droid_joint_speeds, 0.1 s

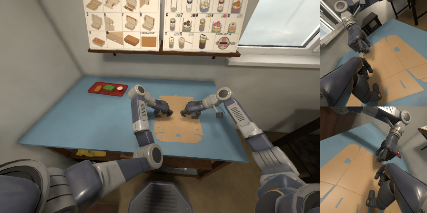R joints 43 55 -64 74 89 -82 -65, 515 -141 35, 0 13 -99, 9 99 13, 20, tips 17 23 107, 17 72 108, 6 44 74, -10 40 66, -21 39 60. L joints -39 48 54 76 8 -107 -85, 515 10 28, 1 -13 -99, -12 98 -13, 20, tips 17 -22 106, 17 -71 108, 6 -44 74, -10 -40 66, -21 -39 60. Torso joints 514. Base. Head 4 48. Camera 113 4 574, 67 5 -74, 7 -100 0

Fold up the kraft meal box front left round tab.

[-0.14, -0.02, 0.00, -0.30, 0.09, -0.10, -0.49, 0.79, 0.000, 0.000, 0.000, 0.000, 0.000, 0.000, 0.000, 0.000, 0.000, 0.000, 0.000, 0.000, 0.000, 0.000, 0.000, 0.13, 0.00, -0.08, -0.26, 0.06, -0.06, -0.28, 0.79, 0.000, 0.000, 0.000, 0.000, 0.000, 0.000, 0.000, 0.000, 0.000, 0.000, 0.000, 0.000, 0.000, 0.000, 0.000, 0.000, 0.000, 0.000, 0.00, 0.00, 0.00]
